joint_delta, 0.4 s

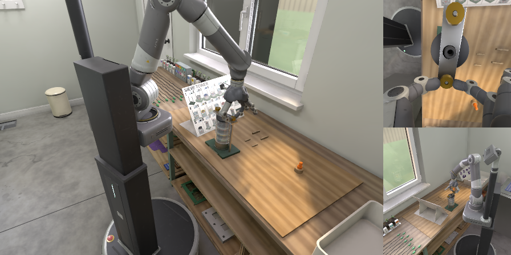R joints 67 14 29 124 -24 52 -29, 381 -273 228, 0 0 -100, 96 -28 0, 24, tips 0 -26 157, 30 122 159, 0 21 158, -30 122 159. Torso joints 804. Base. Camera -479 -742 780, 64 55 -53, 65 -76 0

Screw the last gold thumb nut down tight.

R495500494498504503526483t500512494i500495504m500481490r500494505 B500500500
